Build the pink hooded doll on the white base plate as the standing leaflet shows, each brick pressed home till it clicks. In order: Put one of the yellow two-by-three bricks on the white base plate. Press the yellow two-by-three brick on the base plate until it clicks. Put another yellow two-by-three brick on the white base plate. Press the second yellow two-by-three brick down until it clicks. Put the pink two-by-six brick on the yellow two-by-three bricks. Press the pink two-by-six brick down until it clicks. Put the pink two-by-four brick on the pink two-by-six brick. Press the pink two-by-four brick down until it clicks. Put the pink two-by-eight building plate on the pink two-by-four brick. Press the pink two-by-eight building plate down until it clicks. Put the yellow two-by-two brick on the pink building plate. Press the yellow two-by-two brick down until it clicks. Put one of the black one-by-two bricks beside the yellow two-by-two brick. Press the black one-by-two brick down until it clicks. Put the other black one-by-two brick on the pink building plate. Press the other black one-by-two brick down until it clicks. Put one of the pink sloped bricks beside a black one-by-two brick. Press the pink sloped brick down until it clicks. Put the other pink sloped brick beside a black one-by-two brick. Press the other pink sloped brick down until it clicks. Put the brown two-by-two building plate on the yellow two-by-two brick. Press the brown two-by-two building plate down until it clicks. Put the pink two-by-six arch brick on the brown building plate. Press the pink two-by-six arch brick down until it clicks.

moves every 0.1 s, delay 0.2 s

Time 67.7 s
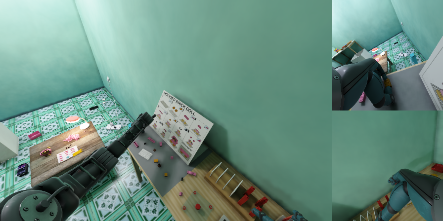C542 R580620274502565576600505493096t515488623i521606624m504606625r487607622e568637162 L451695415500600500583500445010t518471606i518437608m506457571r490460563e436630318 E551541

Lm500500497r500500497
L500499500
L500493500m500500497r500499497
L501486499501501500500
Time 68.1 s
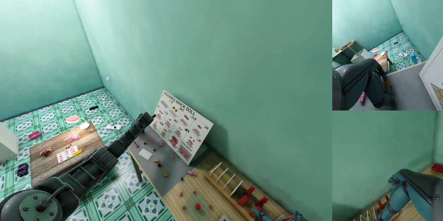C542 R580620274502565576600505493096t515488623i521606624m504606625r487607622e568637162 L451695415500600500583500445010t518471607i518437608m506456568r490460560e436630318 E551541

L502483493501507500500m500500497
L504485485500515500500r500499499
L506489476499521500500e460511481
L508492472499526500500m500499499r499499499
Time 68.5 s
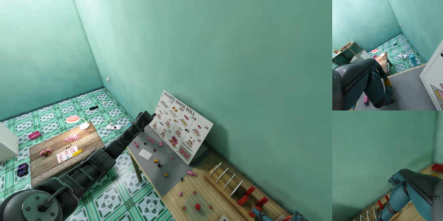C542 R580620274502565576600505493096t515488623i521606624m504606625r487607622e568637162 L452689413500600501579500439010t518471607i518437608m506456565r490459557e428633314 E551541

L508494471500528500500
L508495471500528500500
L509497470500528500500
L509498471500528500500
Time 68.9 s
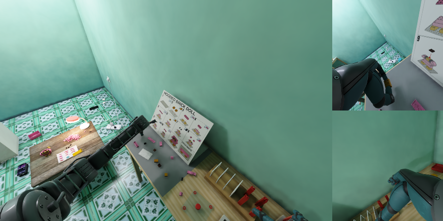C542 R580620274502565576600505493096t515488623i521606624m504606625r487607622e569637163 L455685401499600501550501413010t518471607i518437608m506456563r489458556e410635305 E551541

L508498471499527500500
L508499471499527500500e468486488
L508499472500528500500
L508500471500528500500
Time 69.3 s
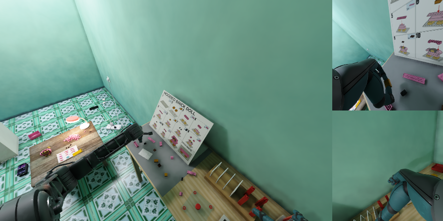C542 R580620274502565576600505493096t515488623i521606624m504606625r487607622e569637163 L459684388499600501510501401010t518471607i518437608m506455563r489458556e395631298 E551541

L509501471499527500500
L509503472499527500500
L507507476499524500500
L505512480499519500500
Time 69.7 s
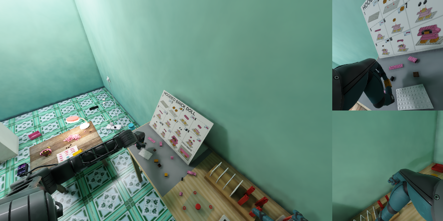C542 R580620273502565576600505493096t515488623i521606624m504606625r487607622e569637163 L463684375498600501469501405010t518471607i518437608m506455563r489458556e384624294 E551541

L504515488500511500500
L502516495500504499500
L500510499
L500503500500500500500
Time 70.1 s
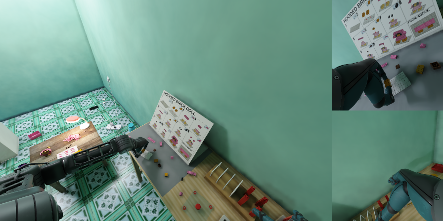C542 R580620274502565576600505493096t515488623i521606624m504606625r487607622e569637163 L465690368498600501447500415010t518471607i518437608m506455563r489458556e382621294 E551541

hold
L500500500
hold
L498501499500500499500
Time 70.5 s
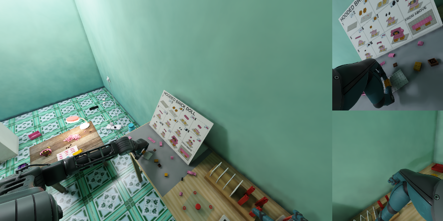C542 R580620274502565576600505493096t515488623i521606624m504606625r487607622e569637163 L465691368498600501447500415010t518471607i518437608m506455563r489458556e382622294 E551541

L497501498500501498500
L497502499499501498500
L498503501
L499503502e500498502
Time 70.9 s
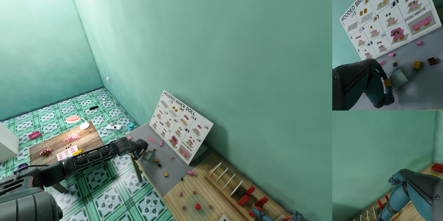C542 R580620273502565576600505493096t515488623i521606624m504606625r487607622e569637163 L464692367501600501446501416010t518471607i518437608m506455563r489458556e381621293 E551541

L500502501e500499502
L500502501e500500501
Le501500501
L500501501
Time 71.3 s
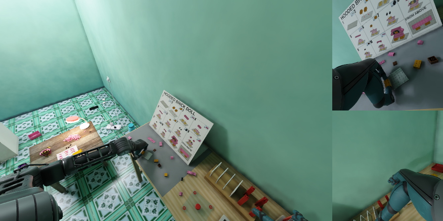C542 R580620274502565576600505493096t515488623i521606624m504606625r487607622e569637163 L464693368501600500446501416010t518471607i518437608m506455563r489458556e381621294 E551541

hold
L500501500
hold
L500501500
hold
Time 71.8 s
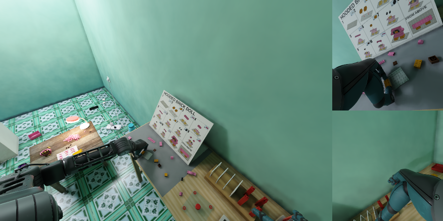C542 R580620274502565576600505493096t515488623i521606624m504606625r487607622e569637162 L464693368501600501446501416010t518471607i518437608m506455563r489458556e381621294 E551541

hold
L500502499
hold
L500501499
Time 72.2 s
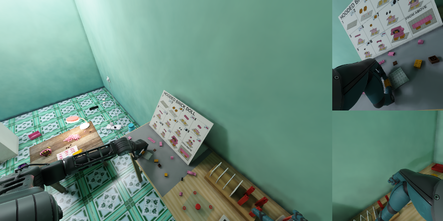C542 R580620274502565576600505493096t515488623i521606624m504606625r487607622e569637162 L464693368501600501446501416010t518471607i518437608m506455563r489458556e381621294 E551541

L500500500t500496498i501507497
Lt500499499i500502499
Lt500501500i500499500
L500499500t500504500i500497500
Lt499506501i499495500
hold
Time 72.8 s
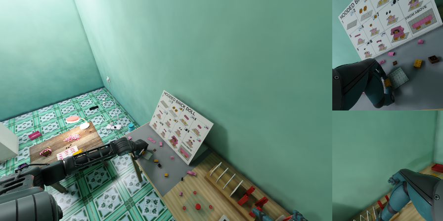C542 R580620274502565576600505493096t515488623i521606624m504606625r487607622e569637162 L464693368501600500446501416012t518472607i517435608m506455563r489458556e381621294 E551541

Lt500501500m500501504r500501503
Lt500499499m500501507r501502506
Li500500499m500501507r501502507
Lm500500506r500501506
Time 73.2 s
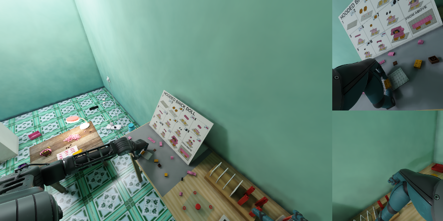C542 R580620274502565576600505493096t515488623i521606624m504606625r487607622e569637163 L464693368501600500446501416017t517476607i517431608m506457567r490459559e381621294 E551541

Lm500500504r500500504
L500497499m500500503
L501495499t501494500i501506500r500500502
L501494499500499500500t500488500i501512500
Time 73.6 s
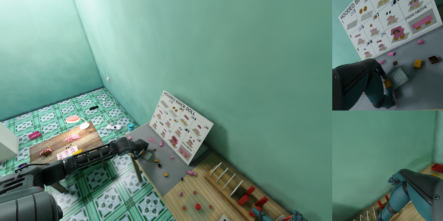C542 R580620274502565576600505493096t515488623i521606624m504606625r487607622e569637163 L464693368501600501446501416017t517475606i517431608m506457573r490460565e381620294 E551541

L501493499t500490500i501508500
Lt500499499i500501499r500500499
L500498500501499500500t500503500i500503500r500500499
Lt500501500i500501500r501500500
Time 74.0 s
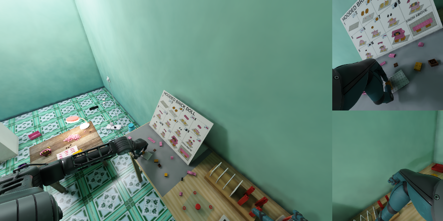C542 R580620274502565576600505493096t515488623i521606624m504606625r487607622e569637162 L464690368501600500447501415003t517466606i518440608m506457574r490460566e380620293 E551541

L500500500500500500500t500502499i501505499m500500499r500500499
Lt500498500i500502500m500500501r500500501
Lt500499500i500501500m500500501
L500502500t500496499i500502499m500500499r500500499
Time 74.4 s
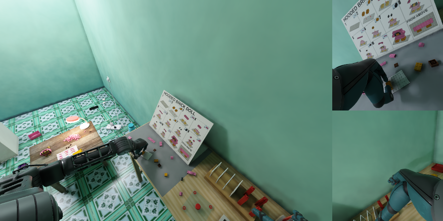C542 R580620274502565576600505493096t515488623i521606624m504606625r487607622e569637163 L464690368501600501448501415004t517468606i519443607m506457573r490460565e380620293 E551541

L500503499t500497500i500500501m500499500r500500501
L500505499t500498499i500503499r500500499
L499507498t500498501i500499501r500500501
L498508497t500499499i500502499r500500499
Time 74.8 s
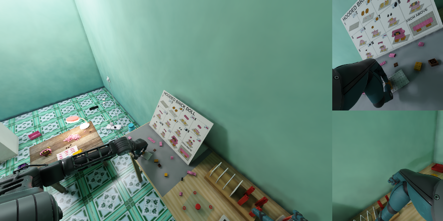C542 R580620274502565576600505493096t515488623i521606624m504606625r487607622e569637162 L464691368501600501447502415000t517465606i519444607m506456574r490460566e381621293 E551541

L497510496t501497499i501503499m500500497r500500497
L497512495t501495498i501505498
L496513494m500500497r500500497
L495515493m500500497r500500497
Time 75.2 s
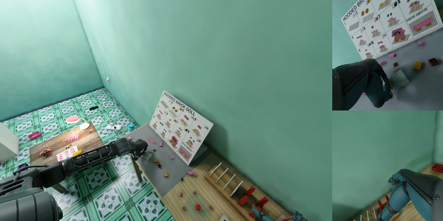C542 R580620274502565576600505493096t515488623i521606624m504606625r487607622e568637162 L464692368502600502447503415000t518461603i520447604m507456572r490460563e381622292 E551541

L495516492m500500497
Lt500500502i499500502m500500497r500500497
Lm500500497r500499497
Lt501499502i500501503m500500497
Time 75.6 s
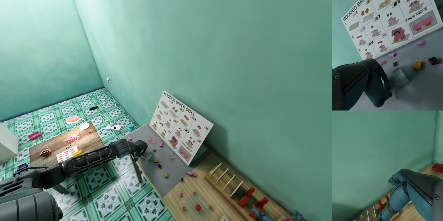C542 R580620274502565576600505493096t515488623i521606624m504606625r487607622e568637162 L464693368502600503447503415000t518460602i520448603m507456568r490460560e381622291 E551541

Lm500500497r500499498
Lm500500497r500499498
L495516492
L495517491m500499498r500499499
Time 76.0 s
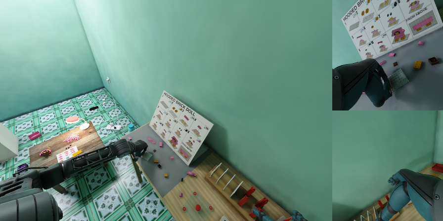C542 R580620274502565576600505493096t515488623i521606624m504606625r487607622e568637162 L464693368502600503447503415000t518460602i520448603m507456564r490458557e381622291 E551541

L495518491
L495519490
hold
hold
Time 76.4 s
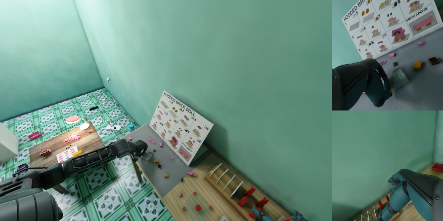C542 R580620274502565576600505493096t515488623i521606624m504606625r487607622e568637162 L464693368503600503447504415000t518460602i520448603m507455563r490457556e381622291 E551541

L496515491
L497511493
L498507495t500500502
L499503496
L500499498i499500502
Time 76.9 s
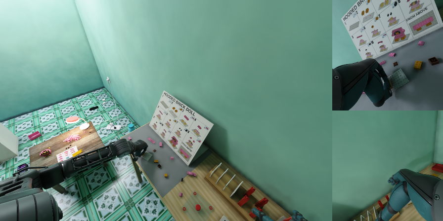C542 R580620274502565576600505493096t515488623i521606624m504606625r487607622e569637162 L464692368502600502447503415000t518459603i520448604m507455563r490457556e381622291 E551541

L500496500t500500501i499499502
L500494501t500502501i499497501m500501503r500500502
L500493501t500505501i499494501m500501507r500501505
L501492500500501501500t500506502i499493502m500500507r500500507
